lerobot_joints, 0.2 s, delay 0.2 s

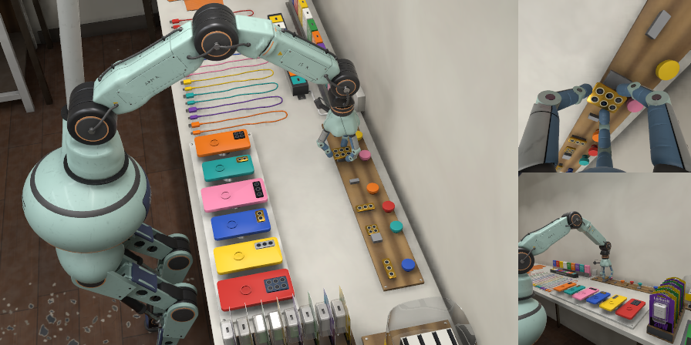R joints 3 44 74 1 53 -4, 588 -33 54, 0 0 -100, 100 0 0, 43, tips 0 -29 146, 25 14 146, -26 14 146. Torso joints 243. Base. Camera 210 -1424 1458, 8 69 -72, 98 -17 -6
{"j1.pos": 3.1, "j2.pos": 43.6, "j3.pos": 74.0, "j4.pos": 0.7, "j5.pos": 53.1, "j6.pos": -3.7, "grip.pos": 30, "thumb_x.pos": 0.0, "thumb_y.pos": -29.2, "thumb_z.pos": 146.4, "index_x.pos": 25.4, "index_y.pos": 14.2, "index_z.pos": 146.1, "middle_x.pos": -25.8, "middle_y.pos": 14.5, "middle_z.pos": 146.3, "t1.pos": 243.4, "forward.pos": 0.0, "left.pos": 0.0, "turn_left.pos": 0.0}

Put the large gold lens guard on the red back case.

{"j1.pos": 11.0, "j2.pos": 36.1, "j3.pos": 85.5, "j4.pos": 2.0, "j5.pos": 49.3, "j6.pos": -12.7, "grip.pos": 19, "thumb_x.pos": 0.0, "thumb_y.pos": -26.9, "thumb_z.pos": 145.7, "index_x.pos": 20.4, "index_y.pos": 12.4, "index_z.pos": 144.9, "middle_x.pos": -20.8, "middle_y.pos": 12.7, "middle_z.pos": 145.0, "t1.pos": 243.3, "forward.pos": 0.0, "left.pos": 0.0, "turn_left.pos": 0.0}
